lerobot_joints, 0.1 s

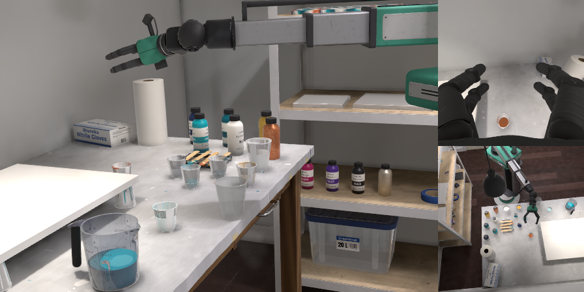R joints -68 128 155 -64 -37 155, 533 839 354, 80 53 -26, 57 -82 6, 80, tips 18 -48 147, 18 48 147, -18 48 147, -18 -48 147. Torso joints 889. Camera -1006 1162 511, 90 -34 -26, -37 -93 -5
{"j1.pos": -68.0, "j2.pos": 128.1, "j3.pos": 155.3, "j4.pos": -64.1, "j5.pos": -37.3, "j6.pos": 155.5, "grip.pos": 63, "thumb_x.pos": 18.4, "thumb_y.pos": -47.8, "thumb_z.pos": 146.8, "index_x.pos": 18.4, "index_y.pos": 48.0, "index_z.pos": 146.8, "middle_x.pos": -18.4, "middle_y.pos": 48.0, "middle_z.pos": 146.8, "ring_x.pos": -18.4, "ring_y.pos": -48.0, "ring_z.pos": 146.8, "t1.pos": 889.0}

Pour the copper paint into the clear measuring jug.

{"j1.pos": -69.1, "j2.pos": 128.2, "j3.pos": 155.2, "j4.pos": -64.8, "j5.pos": -37.5, "j6.pos": 158.8, "grip.pos": 64, "thumb_x.pos": 18.4, "thumb_y.pos": -48.0, "thumb_z.pos": 146.8, "index_x.pos": 18.4, "index_y.pos": 48.3, "index_z.pos": 146.8, "middle_x.pos": -18.4, "middle_y.pos": 48.3, "middle_z.pos": 146.8, "ring_x.pos": -18.4, "ring_y.pos": -48.3, "ring_z.pos": 146.8, "t1.pos": 889.0}
